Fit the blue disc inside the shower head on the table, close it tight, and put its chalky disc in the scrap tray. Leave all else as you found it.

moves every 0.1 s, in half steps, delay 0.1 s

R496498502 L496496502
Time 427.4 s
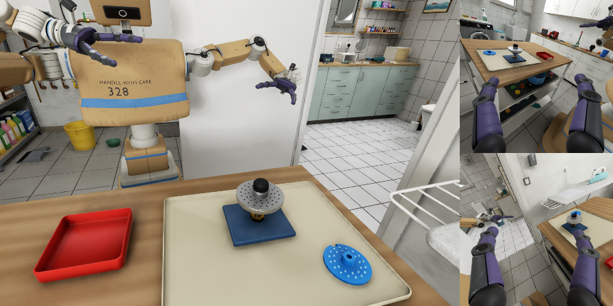C528 R438517413598521492486530406126t500426646i500574647e332531395 L552556470450512414415474546126t500575646i500426647e538521554

R496494502 L498492501
R496484502e503488501 L498484501e503488494
R496470502e501476502 L496472502e506474490
R496458502e502466504 L496460502e505464493
R496450502e502458504 L496448502e504458495
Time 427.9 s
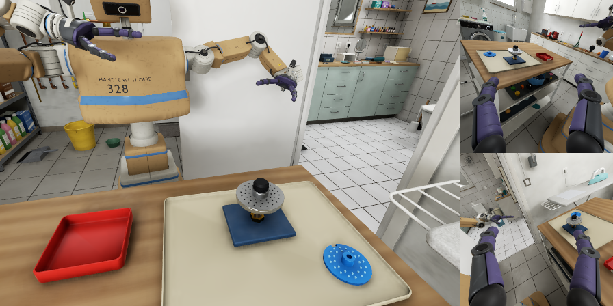C528 R438513413598521492486530406126t500426646i500574647e332528395 L552552470450513414415474546126t500575646i500426647e538518553

R497448504e502454504 L496444502e504456495
R496456502e501462502 L496456502e504462495
R496458502e501466502 L498458501e504464495
R496458502e501464502 L497458499e503464496
R498460501e501464502 L496458500e503464496
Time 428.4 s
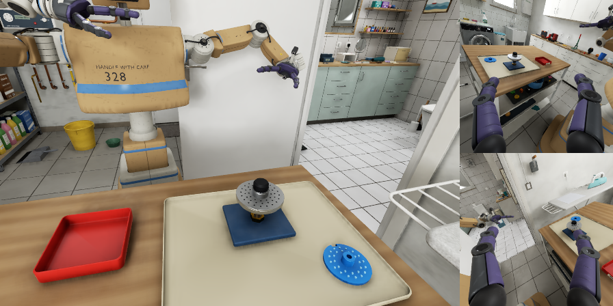C528 R438499414598521492486530406126t500426646i500574647e332514396 L552538470450513414415474546126t500575646i500426647e538504552

R498466501e501470502 L496464502e503468496
R496462502e501468502 L498460501e504466498
R496456502e501462502 L498456501e503462496
R496456502e501462502 L496456502e503460496
R496456502e499462503 L496456502e504460495
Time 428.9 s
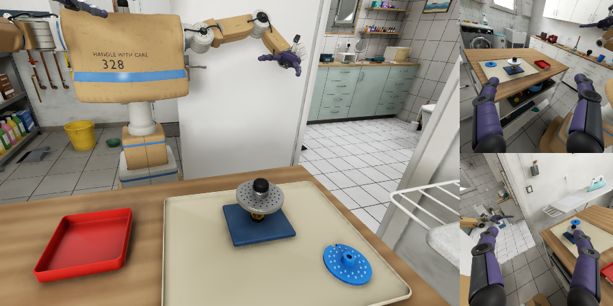C528 R438489413598521492486531406126t500426646i500574647e332504396 L552528470450513414415474546126t500575646i500426647e539494552

R496458502e499462503 L496458502e504462495
R496458500e501462502 L496458502e503462496
R496458500e501464502 L498458501e503462496
R496460502e501462502 L497456499e503460494
R498464501e500466500 L496460500e505462493
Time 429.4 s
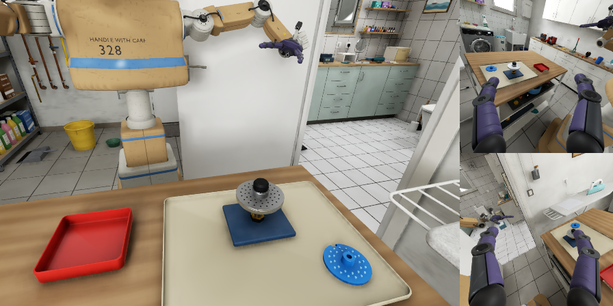C528 R438480413598521492486531406126t500426646i500574647e332496397 L552519470450513414415474546126t500575646i500426647e539485551

R496472502e498474501 L496472502e507470492
R496486502 L496486502e505488493
hold
hold
hold
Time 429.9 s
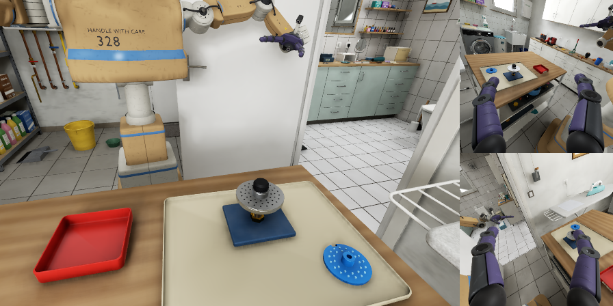C528 R438476413597521492486531406126t500426646i500574647e332491397 L552514470450513414415474546126t500575646i500426647e540479550

hold
L496496502
B502502494
B507507483
B512512469
B518517455
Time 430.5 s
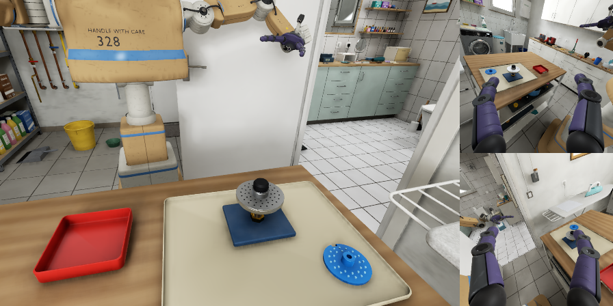C528 R437475412597520490484530406126t500426646i500574647e331491398 L552514466448512415416474548126t500575646i500426647e543479546

B523521443
B527525434
B528526429
B530527426
B530527427
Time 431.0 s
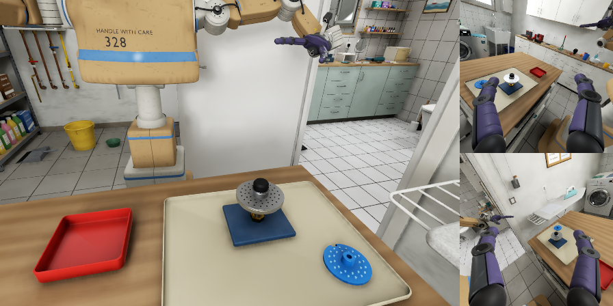C528 R434475399593521469464531412126t500426646i500574647e326491409 L557514427431512429428474565126t500575646i500426647e565479508

B529527428
B526524435
B522520444
B518517455
B512512470
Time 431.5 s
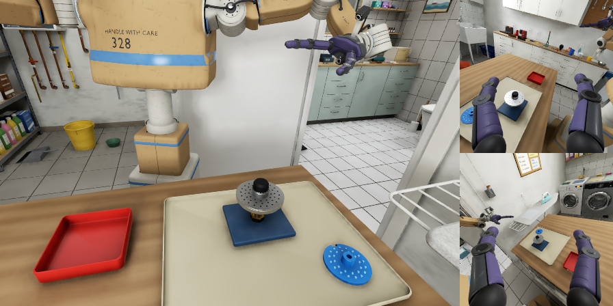C528 R424475385582521446442531424126t500426646i500574647e323491424 L551514380415513449448474581126t500575646i500426647e579478454

B506506484
hold
hold
hold
hold
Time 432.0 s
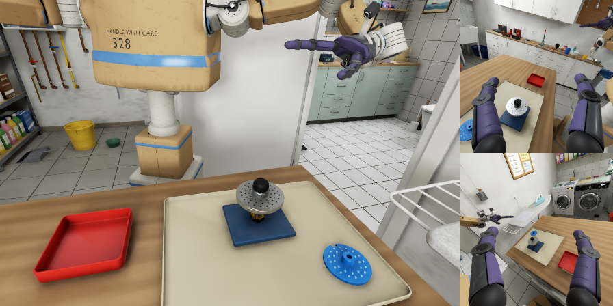C528 R422475384579521443439530427126t500426646i500574647e322490425 L548514374413513453451474583126t500575646i500426647e580478448

hold
hold
hold
hold
L498498501
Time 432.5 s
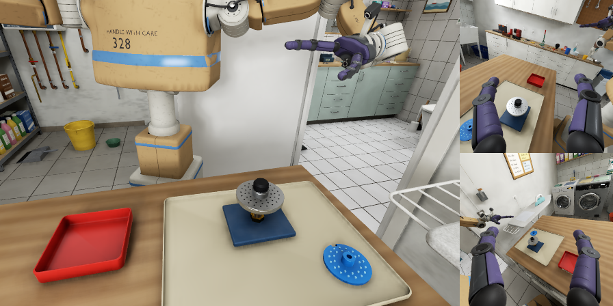C528 R422475384579521443439531427126t500426646i500574647e323490425 L548514373413512453451474583126t500575646i500426647e580479448

L498502496502498504500
L496510488506496506500
L495520478509494509500e506526494
L490532469512492514500e504538495
L483542459516490517500e502542490
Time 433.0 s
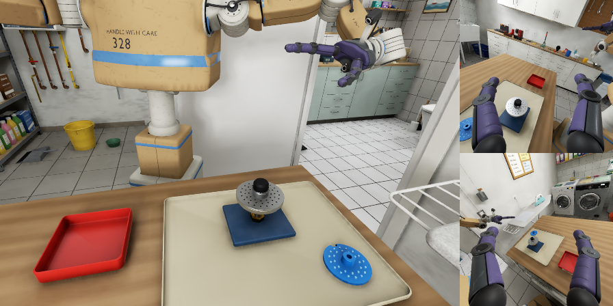C528 R422475384579521443439531427126t500426646i500574647e323490425 L548517370413511451450468581126t500575646i500426647e581482447

L474550451521492518500e499548478
L458560443527494517500e499550473
L439564437530498518500e492554464
L419566437533502514500
L401564437536508508500
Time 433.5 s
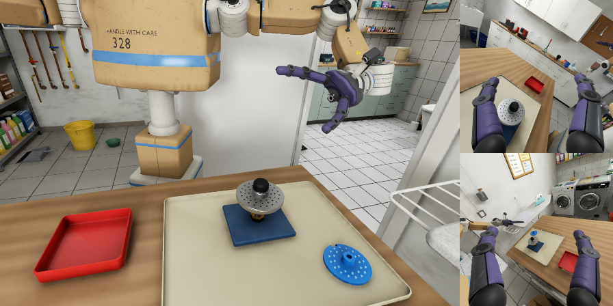C528 R422475384579521443439531427126t500426646i500574647e323491425 L539532356415506448454445569126t500575646i500426647e581495441

L382562445538514500500
L368554457536520492500e469518419
L365544472534524482500e461498414
L373532483531526470500e456480413
L386526499529528460500e450464411
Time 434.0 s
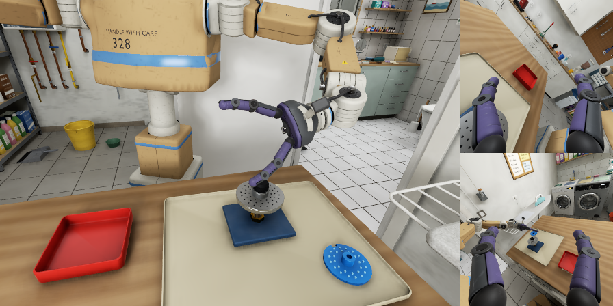C528 R422475384579521443439531427126t500426646i500574647e323490425 L508548343408522466462425554126t500575646i500426647e573503422

L414516509522528452500e446448420
L442506515518528445500e440434425
L474498519515524438500e437418436
L512492518510518434500e439410453
L547486516505512429500e438410465
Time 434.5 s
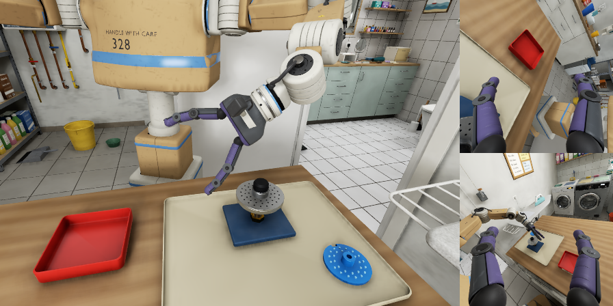C528 R422475384579521443439531427126t500426646i500574647e323490425 L489554345423564495443435551126t500575646i500426647e560488403

L574478511504506427500e441418475
L589468509504500430500
L595462508503496437500
R499498503 L591456509502494444500
L578454511501492454500
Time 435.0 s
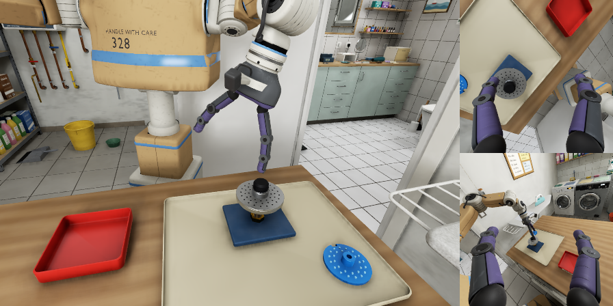C528 R422475384579521443439531427126t500426646i500574647e323490425 L512548347477597500417480551126t500575646i500426647e546465399

L560460511500494466500
L539472509501496477500
L519484506
hold
hold
